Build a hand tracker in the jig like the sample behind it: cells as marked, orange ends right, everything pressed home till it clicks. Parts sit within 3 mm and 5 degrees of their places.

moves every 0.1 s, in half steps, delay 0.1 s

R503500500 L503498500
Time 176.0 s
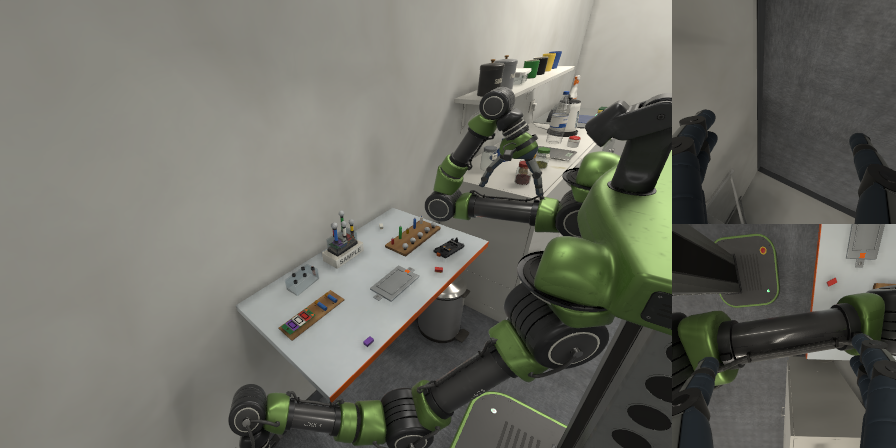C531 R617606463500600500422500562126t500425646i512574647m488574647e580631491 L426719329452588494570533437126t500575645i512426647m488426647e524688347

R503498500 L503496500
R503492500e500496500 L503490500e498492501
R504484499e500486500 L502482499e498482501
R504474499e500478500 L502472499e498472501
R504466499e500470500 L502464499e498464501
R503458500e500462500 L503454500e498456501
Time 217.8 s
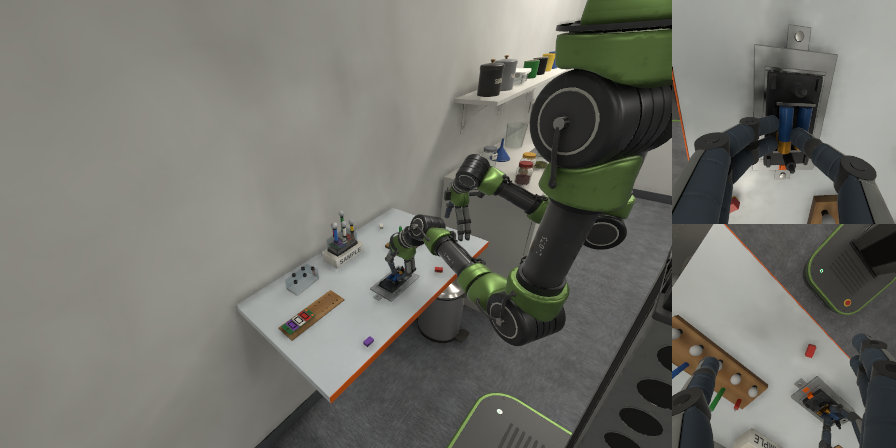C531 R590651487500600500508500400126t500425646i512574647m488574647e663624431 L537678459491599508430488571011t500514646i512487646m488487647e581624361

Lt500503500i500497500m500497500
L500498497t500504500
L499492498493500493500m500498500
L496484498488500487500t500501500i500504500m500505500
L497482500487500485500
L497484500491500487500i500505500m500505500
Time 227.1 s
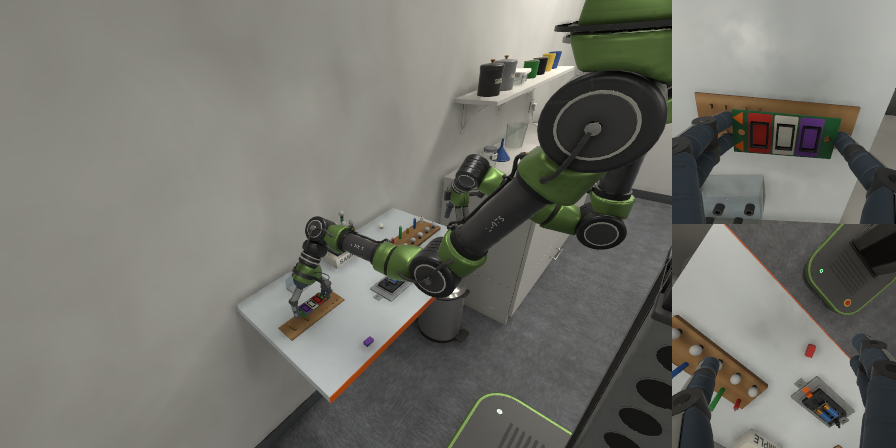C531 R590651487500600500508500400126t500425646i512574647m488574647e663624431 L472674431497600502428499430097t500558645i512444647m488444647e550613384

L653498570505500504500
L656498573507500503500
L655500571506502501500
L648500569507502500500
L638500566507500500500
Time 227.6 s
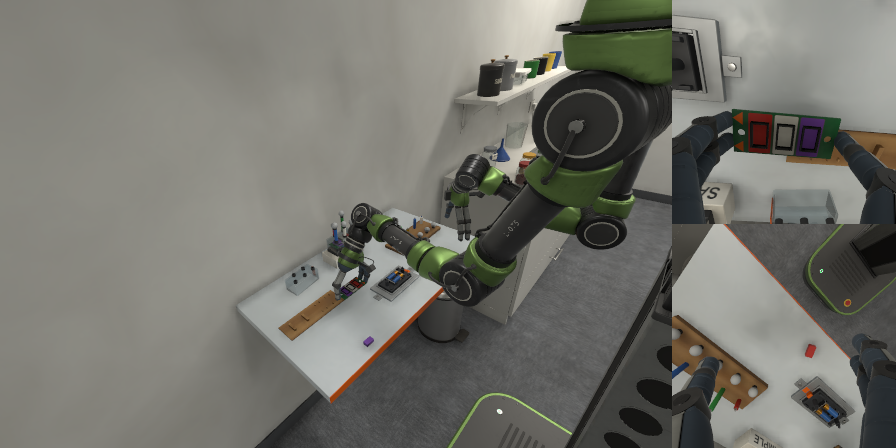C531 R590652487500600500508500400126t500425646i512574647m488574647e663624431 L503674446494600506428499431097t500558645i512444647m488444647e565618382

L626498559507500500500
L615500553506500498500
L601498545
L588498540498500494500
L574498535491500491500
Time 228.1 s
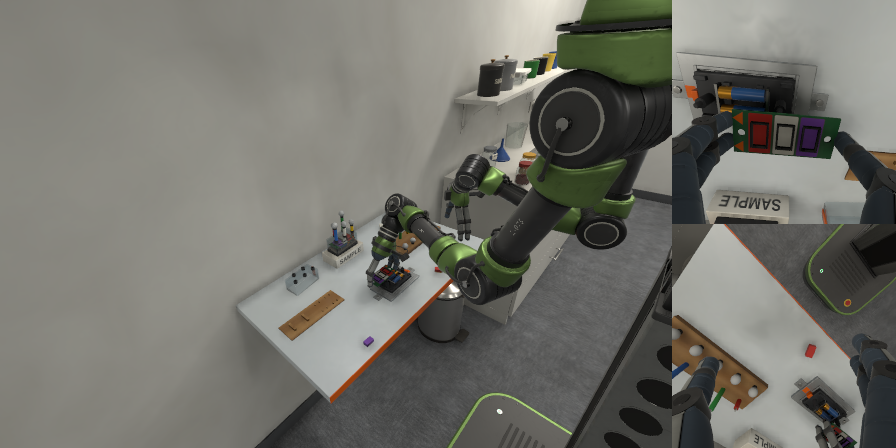C531 R590652487500600500508500400126t500425646i512574647m488574647e663624431 L527674457494599509428502431096t500558645i512444647m488444647e572619384

L557502528486500491500
L537512518486500491500
L520512510490500493500
L510510503
hold
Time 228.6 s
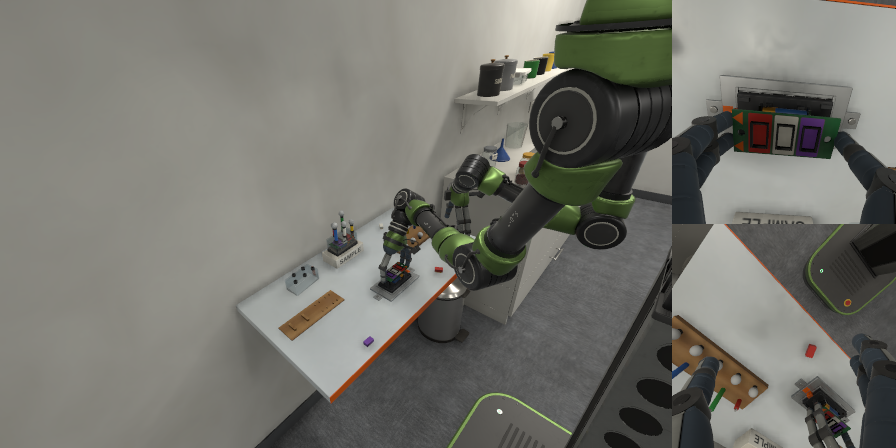C531 R590652487500600500508500400126t500425646i512574647m488574647e663624431 L534676462500600500428500430096t500558645i512444647m488444647e572616391

hold
hold
hold
L499502498500500503500
L499504498501500504500
L500504497
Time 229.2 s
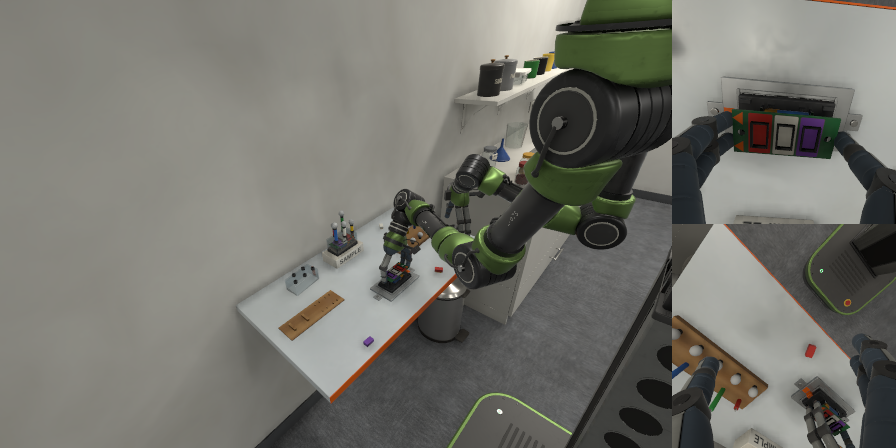C531 R590652487500600500508500400126t500425646i512574647m488574647e663624431 L534676462500600500428500430096t500558645i512444647m488444647e572616391

L500506497
L500506497
L502508499
L502506499
hold
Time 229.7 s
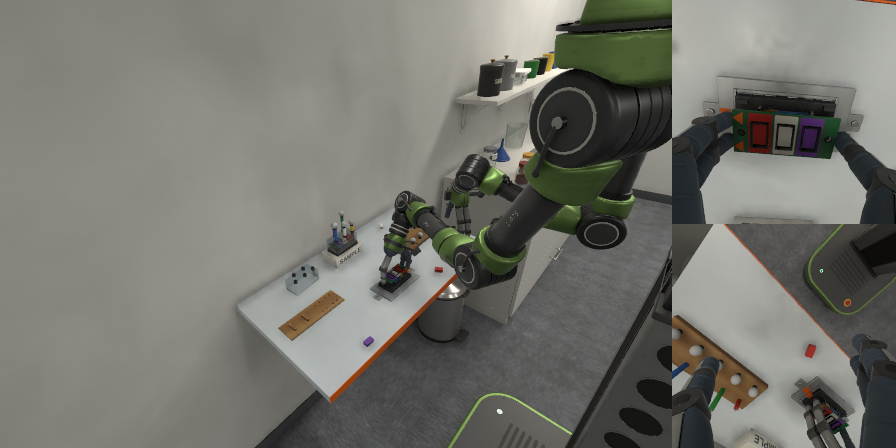C531 R590652487500600500508500400126t500425646i512574647m488574647e663624431 L534678462498600501428499430096t500558645i512444647m488444647e572616391

hold
hold
R497498520t500504500i500496500m500496500 L500502497t500495501i500503500m500503500
R492498543500498500500t500512500i500488500m500488500 L500504497t500496501i500502500
R486500562 L500506497t500499500i500501500m500501500
R483500569500496500500t500510499i500490499m500490499 Lt500501500i500499500m500499500
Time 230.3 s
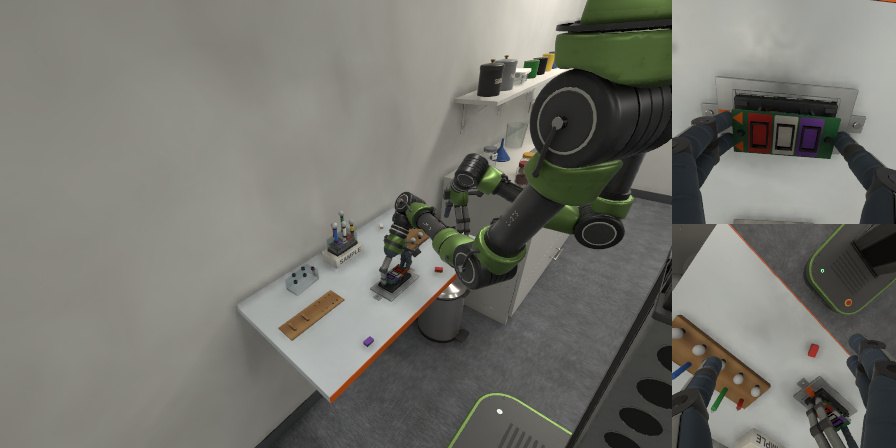C531 R589651491500600500508500400114t500433646i512565647m488565647e660624433 L534679461498600501428499430097t500558645i512444647m488444647e572616391

R484502570t500510499i500490499m500490499 L500500500t500502500i500498500m500498500
R486502569503496500500t500511500i500489500m500489500 L502494499t500503500i500497500m500497500
R486504569503496500500t500512500i500488500m500488500 L502480499t500504500i500496500m500496500
R486506569503494500500t500512500i500488500m500488500 L501468494503500500500t500507500i500492500m500492500
R486510569500494500500t500511500i500488500m500488500 L503470480512502506500
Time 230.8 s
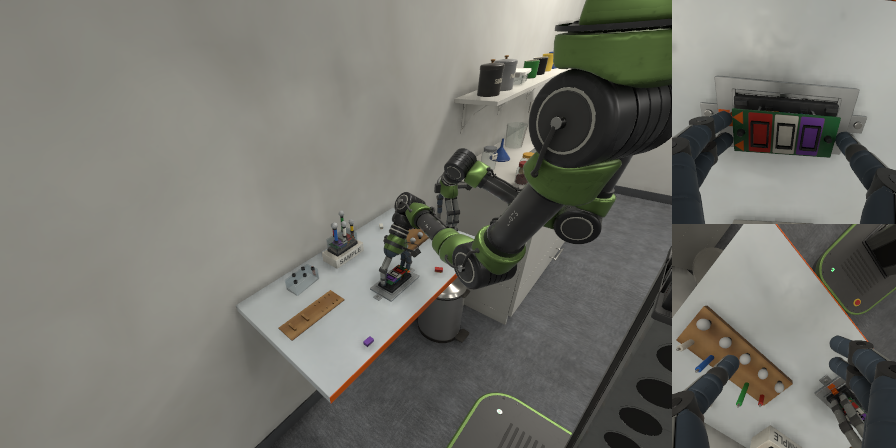C531 R585652506500600500511500401081t500450646i512549647m488549647e652623439 L534677462498600501428499430105t500562645i512440647m488440647e572616390

R485512568500494500500t500512500i500488500m500488500 L504480465523502511500
R485512568500494500500t500512500i500488500m500488500 L507488451523504511500
R485512565t500512500i500488500m500488500 L508490443519504509500
R486514567503494500500t500503500i500497500m500497500 L507492438509504506500
R485516568t500508498i500493499m500493499 L509494437502504503500t500495500i500504500m500504500
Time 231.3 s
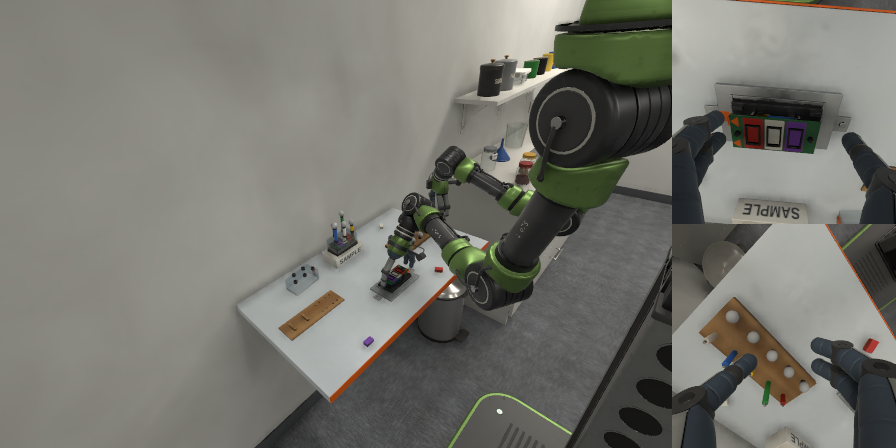C531 R582655521500600499515499401046t500468646i512531647m488531647e645621447 L535674454493599513427504432116t500567645i512434647m488435647e577622374

R485516568501494502500t500502500i500498500m500498500 L507494438498506501500t500487500i500512500m500512500
R485516568t500508498i500494499m500494499 L507494438498506501500t500488500m500512500
R486516567501494502500t500499500i500500501m500500501 L507492438497506500500t500488500i500511500m500511500
R486516567t500499500 L509492437497506500500t500488500i500511500m500512500
R486516567502496499500i500501500m500501500 L509492437494506499500t500488500i500512500m500512500
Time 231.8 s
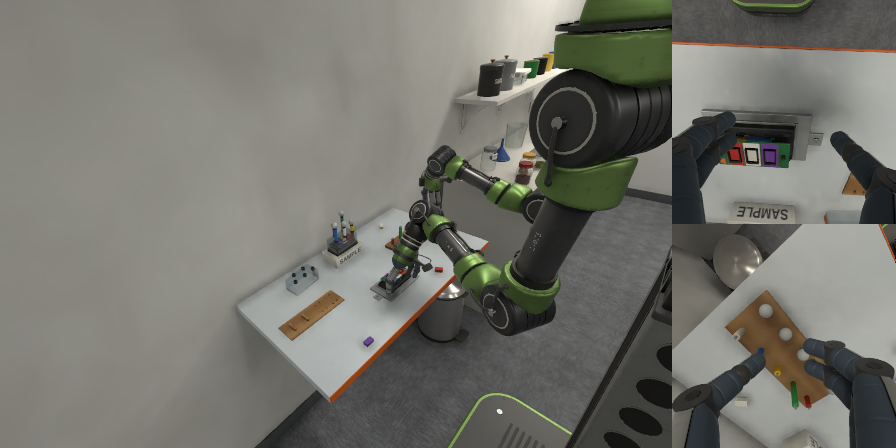C531 R579659535500600499519499402038t500473645i512527647m488527647e639618456 L537672442492599513424503435087t500552645i512448647m488448647e580624362

R485516568502496499500t500499501 L507494438494508499500t500488500i500512500m500512500
R485516568 L507494438493508497500t500488500i500512500m500512500
R487516564501496502500 L507494438493508497500t500488500i500512500m500512500
R492510543 L507494438493506497500t500493500i500507500m500507500
R496504522 L507496438490506497500t500496499
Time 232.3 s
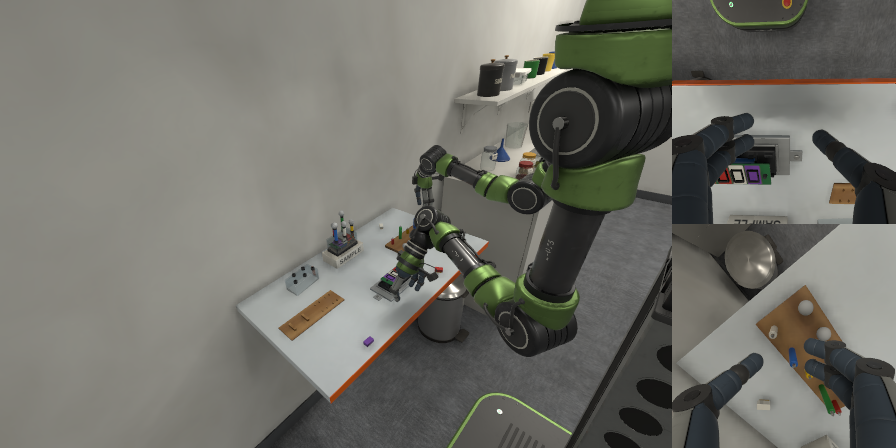C531 R575663549500600500522500402040t500471646i512528646m488528646e633613466 L538671429494599509421501439051t500534646i512466647m488466647e584624352

L507496438492506496500t500497500i500503500m500503500
L507496438492506496500t500498500i500502500m500502500
L509498437492506496500t500496499i500504499m500504499
L507500438492506496500t500499500i500501500m500501500
L507500438492504496500t500496499i500503499m500503499
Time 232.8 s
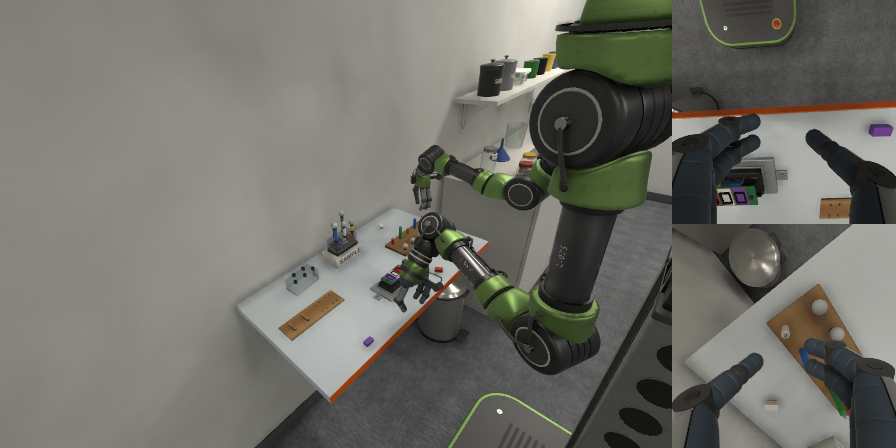C531 R575663551500600500522500403040t500471646i512528646m488528646e633613467 L540671416497600504418500443042t500529645i512470646m488471646e587623343

L508500443492504496500t500500501i500502500m500501500
L507498458495502496500t500498500m500502500
Lt500502501m500500501
hold
hold
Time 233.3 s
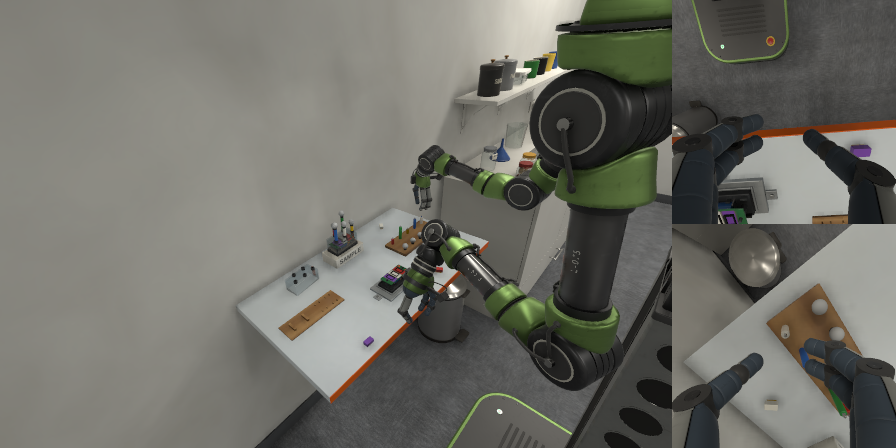C531 R575663551500600500522500403040t500471646i512528646m488528646e633613467 L541671407500600500417500444039t500528645i512472646m488472647e590623338

hold
B502503500
B508513499
B516527499
B524539498
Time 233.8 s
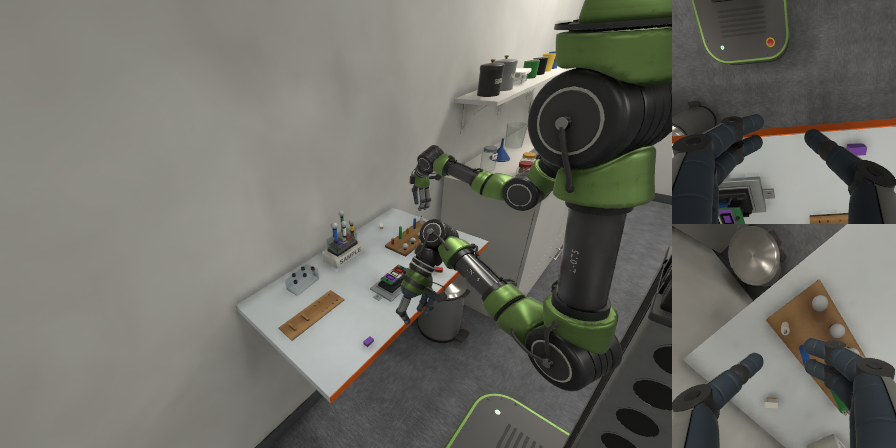C531 R571663550499600500522500402040t500471646i512528646m488528646e627613465 L537670406499600500417499444040t500529646i512472646m488472647e584623337

B528546498
L489504495 B529547498
B526543498
B521533499
B512520499
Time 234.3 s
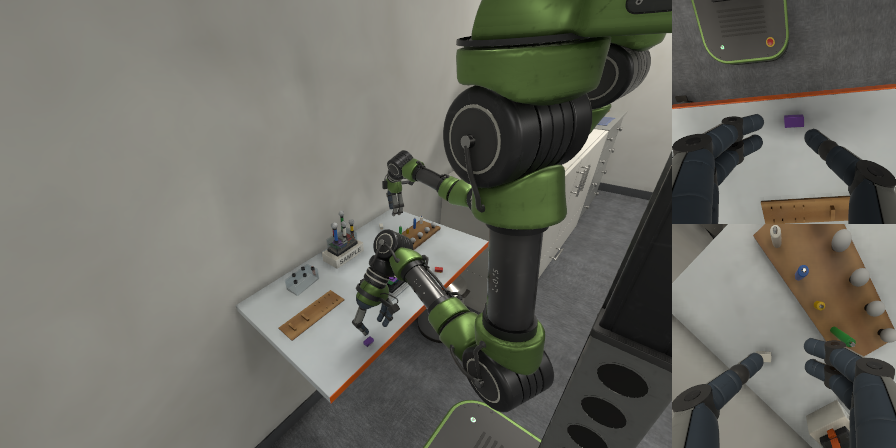C531 R542663544501600500521500402040t500471646i512528646m488528646e602613459 L507671400501600500417501445040t500529646i512472646m488472647e557623331

hold
hold
hold
hold
hold
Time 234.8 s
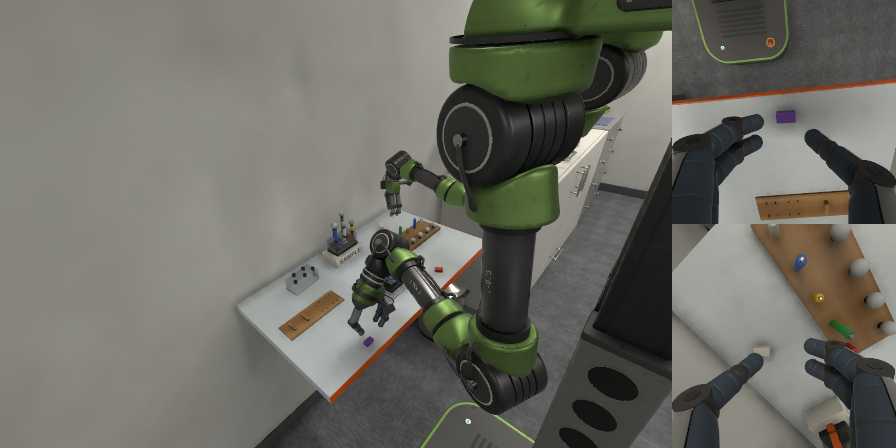C531 R544663544500600500521500402040t500471646i512528646m488528646e600613459 L508670400500600500416500445040t500529646i512472646m488472647e556623330

hold
hold
hold
hold
hold
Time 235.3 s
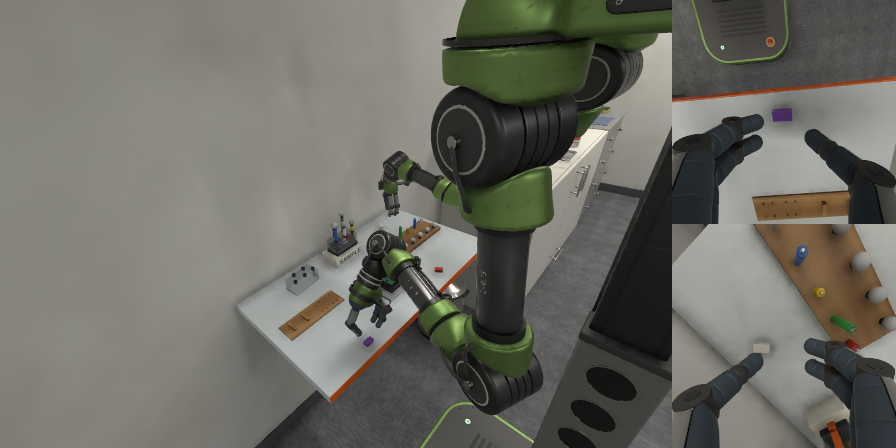C531 R542663544500600500521500402040t500471646i512528646m488528646e600613459 L507671400500600500416500445040t500529646i512472646m488472647e555623330

hold
hold
hold
R485512513 L500520497
R471528528 L500540497
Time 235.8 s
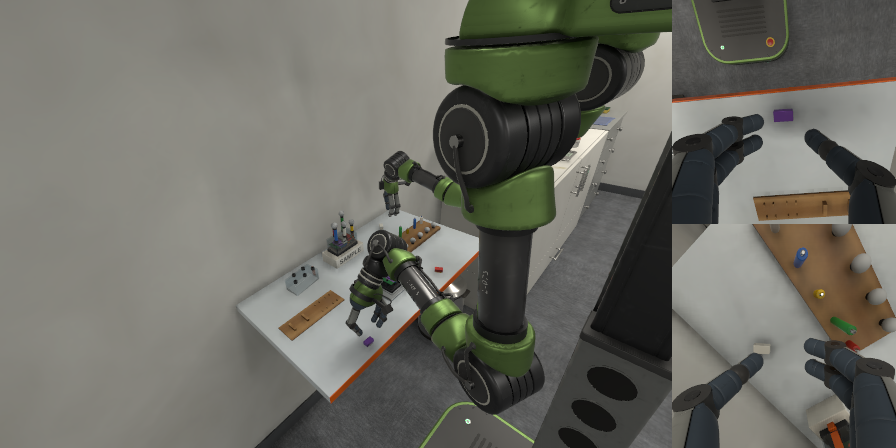C531 R542664544500600500521500402040t500471646i512528646m488528646e599612459 L507671400500600500416500445040t500529646i512472646m488472647e555623330

R461556538 L500554497
R459576539 L499552498
R466580532 L499536498
R475568520
R487542509 L500506497
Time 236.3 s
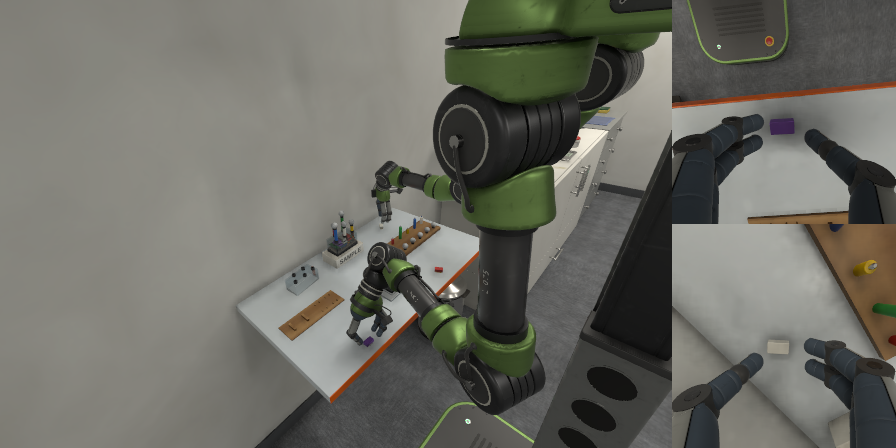C531 R534678552500600500521499402040t500471646i512528646m488528646e591604469 L507680400500600500416500445040t500529646i512472646m488472647e556622330

R495520503
hold
hold
hold
hold
R502512499
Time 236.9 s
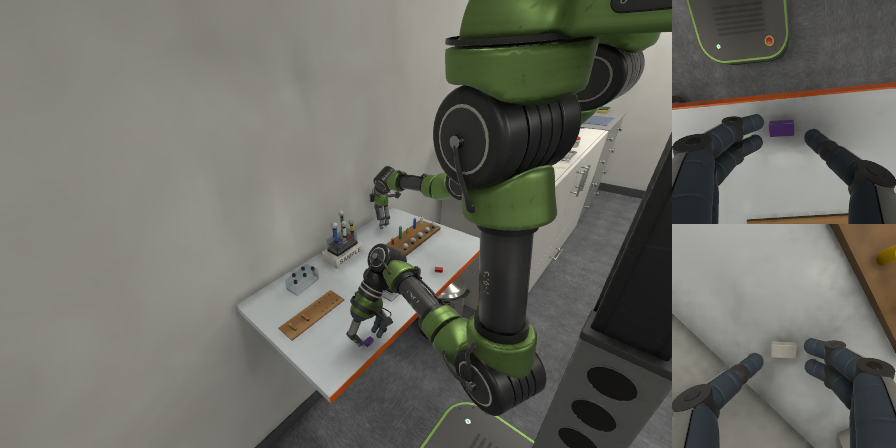C531 R533681552500600500521500402040t500471646i512528646m488528646e590603470 L507681400500600500416500445040t500529646i512472646m488472647e556622330

R504522499t500504500i500496500m500496500
R504526499t500508500i500493500m500493500
R503522498t500505499i500497500m500497500
Rt500503500i500498500m500498500
Rt500505500i500496500m500496500
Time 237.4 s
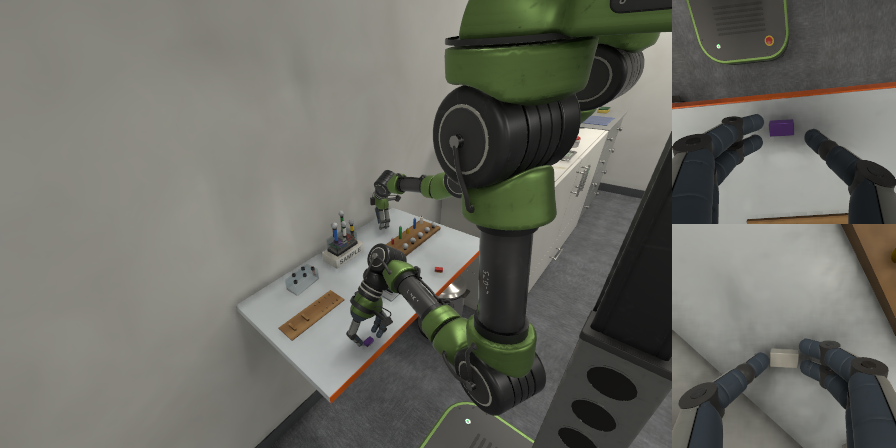C531 R534685553500600500521500402029t500477645i512523646m488523646e589601471 L507681400500600500416500445040t500529646i512472646m488472647e556622330

hold
Ri500496500m500496500
Rt500503498m500497499
Rt500509496i500495498m500493497
R502494499t500515494i500491497m500488496 L503506500
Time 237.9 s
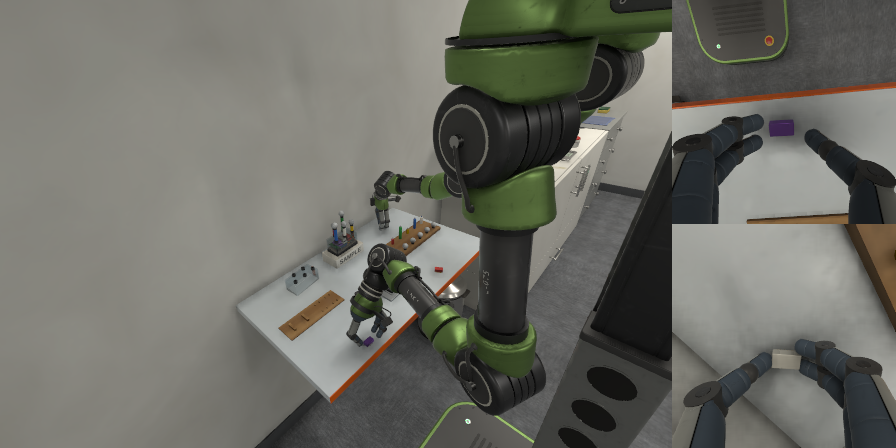C531 R534685552500600500521500402021t500481644i512518646m488521646e589601471 L507681400500600500416500445040t500529646i512472646m488472647e556622330

R502486499i500491497m500487496 L502520503
R503476483500498500500m500484495 L502528503t500491500i500508501m500506500
R502466454500492500500m500482494 L501528502t500489500i500510501
R503456414500486500500t500512496 L502518499t500494500i500505500m500506500
R501444381498476501500i500498499 Lt500496500i500505500m500506500
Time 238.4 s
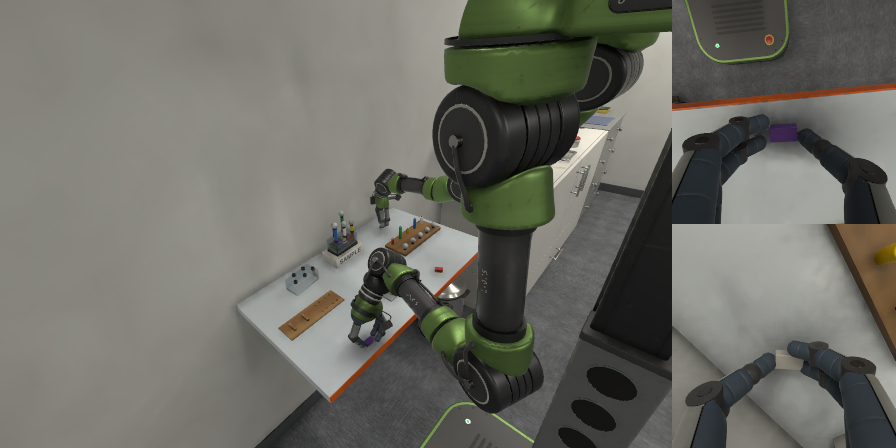C531 R534681547500600500525500403015t500484644i512512644m488522647e593607465 L507685401500600500416500445025t500520646i512479647m488477647e555623331

R502442356498468501500 Lt500497499i500504499m500503499
R501450344500462500500 L502500499t500491497i500508498m500506498
R501464337499458498500t500510496i500499500m500483494 Lt500485494i500511496m500510496
R500476335499456498500 Lm500512496
R501484334497454500500 Lt500489496m500514495
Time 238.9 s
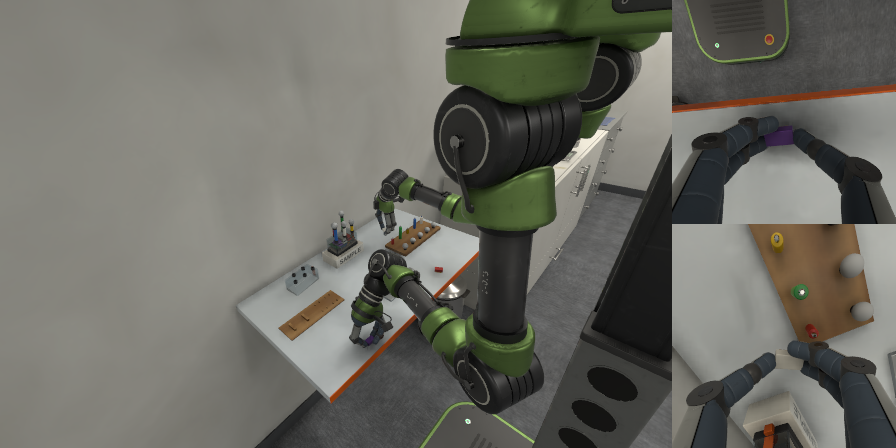C531 R534671516500600501549500413015t500484644i512512644m488522647e607620442 L507686401500600500416500445016t500515644i512488644m488477647e555623331

R500490332497454500500t500509497i500499500 Lt500491497i500502499
R500492332497456500500m500484495 Lt500494498i500500501m500512496
R500492332497458500500 Lt500496499i500498501m500510497
R501494337497462500500t500508497i500501500m500485495
R501496344498466501500m500486496
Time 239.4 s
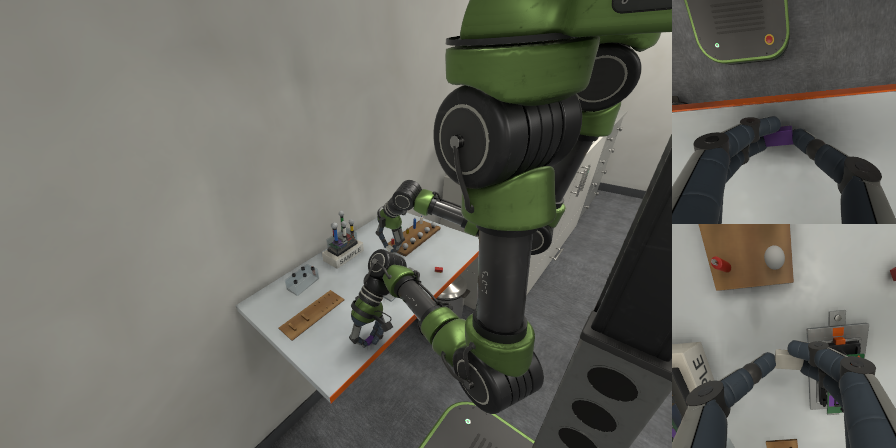C531 R534669482500600500573500432016t500484644i512512645m488522647e621624427 L507686401500600500416500445017t500516644i512488645m488477647e555623331

R502504368498474501500 Lt500496499i500498501m500509498
R502512400498482501500t500507498m500484495
R502514437 Lt500497499
R501512467 Li500498500m500507498
Lt500498499m500506498
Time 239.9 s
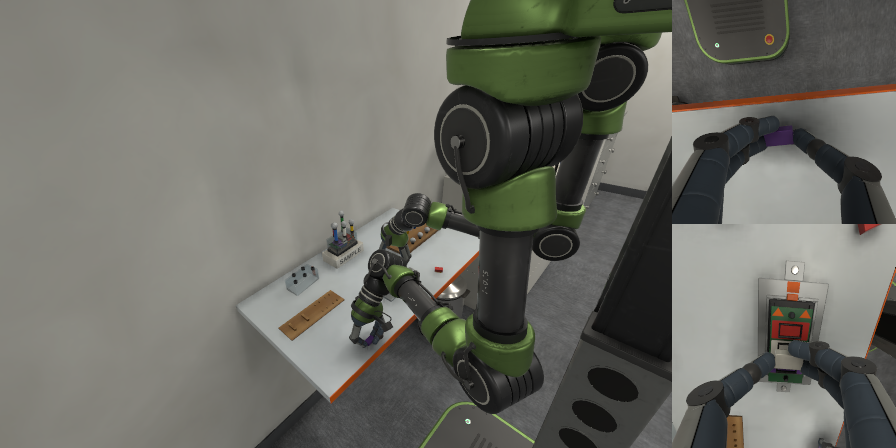C531 R534671462500600500581500441016t500484645i512513644m488522647e629624423 L507686401500600500416500445018t500517645i512487646m488478647e555623331

Rm500487495 Li500498500
Ri500501501m500488496 Lm500508498
Rt500507498i500502501 Lt500495499i500501500m500509498
Rt500506498m500486495 Lt500492498i500504499m500511497
R501500502502498499500m500487496
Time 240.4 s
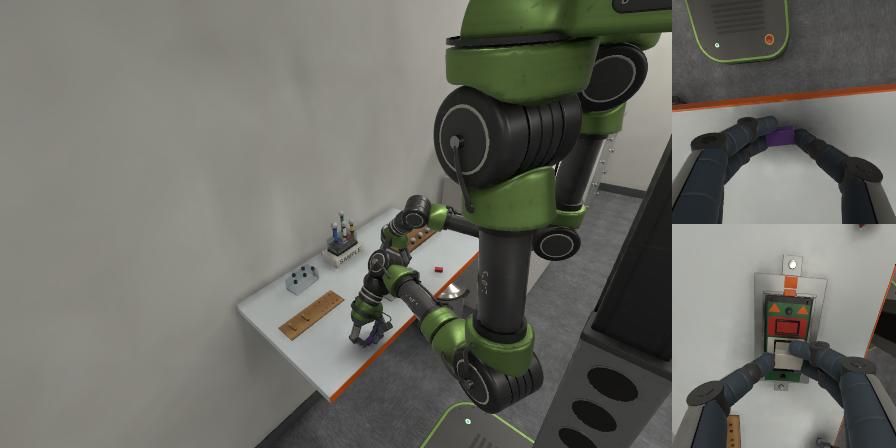C531 R534671462500600499581500441017t500483645i512513645m488522647e629624423 L507686401500600500416500445018t500517645i512486645m488478647e555623331

R500502503m500489496
R500508503t500506498m500488496 Lt500494498i500501500m500508498
R501514502m500487496 Lt500495498i500499500m500507498
R501518502 Lt500497499i500498501m500506498
R502516499 Li500497501
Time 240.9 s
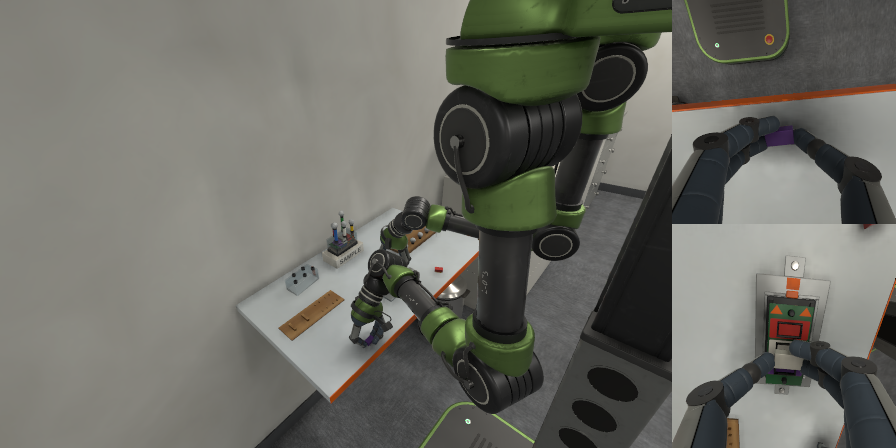C531 R534674462501600500582499442017t500483645i512514645m488522647e629624423 L507686401500600500416500445018t500517645i512487645m488478647e555623331

R502512499 Lt500498500m500507498
R502508499 Li500499500m500508498
Lt500497499i500501500
Li500501500m500506499
Lm500505499
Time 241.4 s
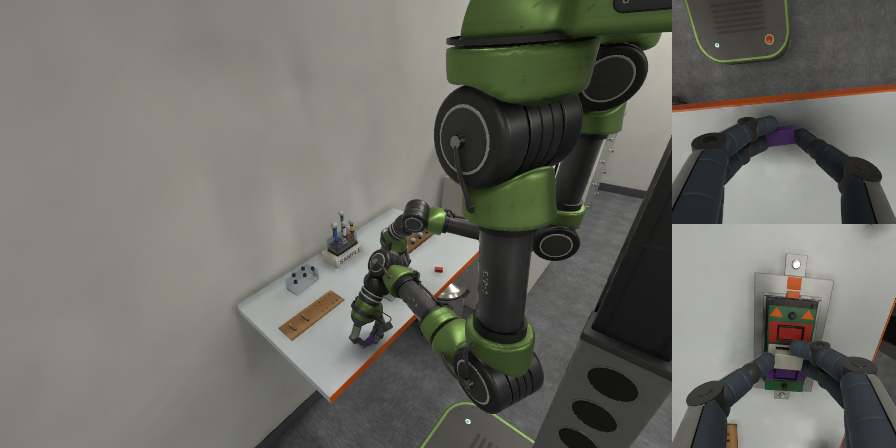C531 R534675462501600500582499442017t500483645i512514645m488522646e629624423 L507686401500600500416500445019t500518645i512486646m488478647e555623331

Ri500499500m500486495 Lt500497499
Lm500505499
Lt500498500
R502502499t500504499m500493498
Rt500501500i500501500m500500501
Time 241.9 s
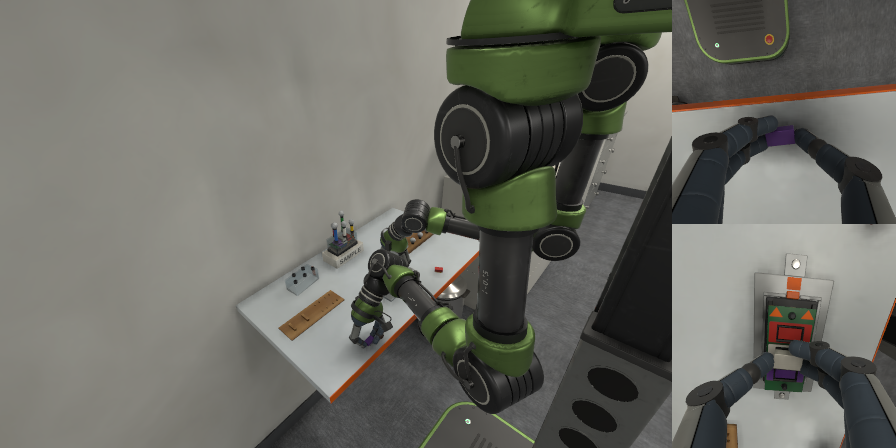C531 R534675462501600500582499442017t500483645i512513645m488521646e629624423 L507686401500600500416500445020t500519646i512486646m488478647e555623331

R502500499t500499500i500502500m500502500 Li500499500m500504499
R502496499t500497500i500504500m500503500 Lt500498499m500503499
R503486498t500496500i500505501m500503500 Li500498500
R506472495t500491500i500511501m500507500
R520468483t500492500i500510501m500505500 Li500499500
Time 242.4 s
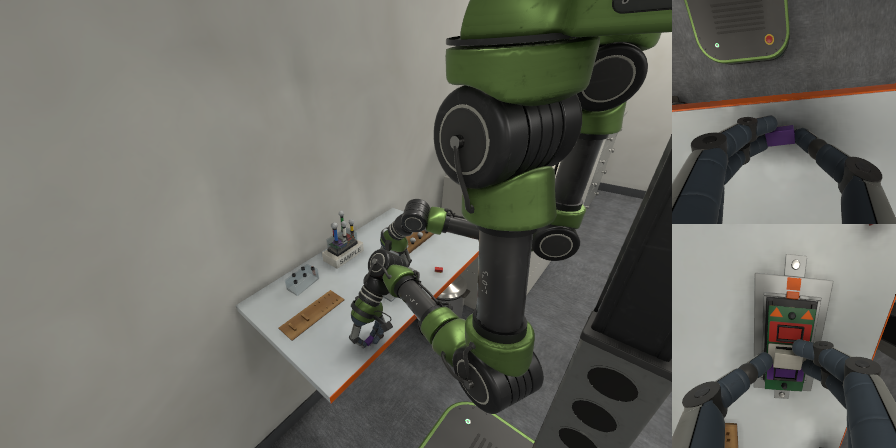C531 R534674462500600500582500442028t500478645i512519646m488526647e629624423 L507686401500600500416500445020t500519646i512484646m488478647e555623331

R541478468500498500500t500494500i500508501m500502500 Lt500496499i500502500m500506499
R548492463t500497500m500499500 Lt500493498i500504499m500508498
R536504474
R518516487 Lm500507498
R508528494i500501500 Lt500496499i500499500m500506499
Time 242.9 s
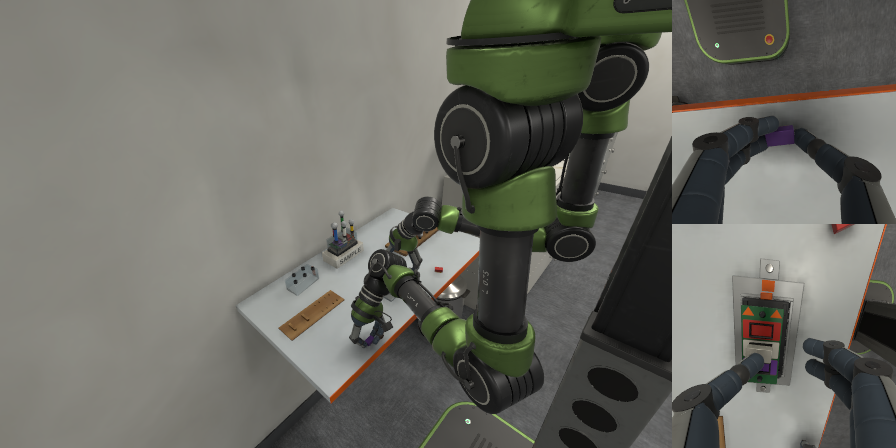C531 R541672457500600500582500443039t500471645i512527647m488528647e636624421 L507686400500600500416500445018t500517645i512487646m488478647e555623331

R505534497 Lt500497499m500505498
R508544494 Lt500498500m500505499
R508544494t500498502 Li500499501m500504499
R510544493t500496503 L500500500t500499500i500498501
hold
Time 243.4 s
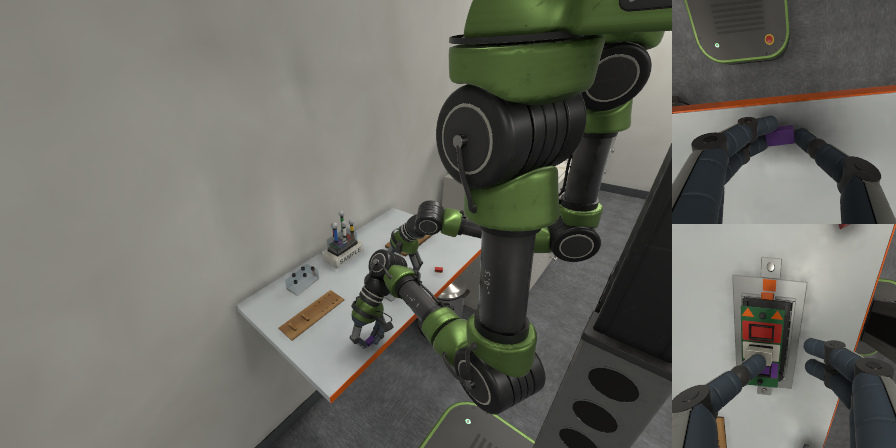C531 R540673457496600503582505443037t500474643i512528647m488528647e638623420 L507685400500600500416500445020t500518646i512485646m488478647e555623331

Rt500495504
R497502502499500498500t500493505i500501500m500501500
R497502502499500498500t500492505
hold
Rt500491503
